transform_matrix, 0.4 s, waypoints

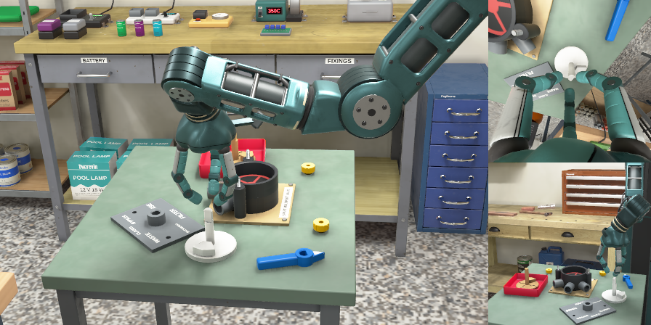R 510 159 968, 1 0 -100, -30 95 0, 27, tips 0 -22 153, 19 11 152, -19 11 153. Base. Camera -54 965 1485, 47 -77 -43, -86 -50 -4
matrix: -0.954 -0.300 0.007 0.510 -0.300 0.954 0.002 0.159 -0.007 0.000 -1.000 0.968; gripper: 0.027; thumb: 0.000 -0.022 0.153; index: 0.019 0.011 0.152; middle: -0.019 0.011 0.153
base: 0.000 0.000 0.000

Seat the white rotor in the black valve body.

matrix: -0.957 -0.291 0.007 0.508 -0.291 0.957 0.001 0.164 -0.007 -0.002 -1.000 0.965
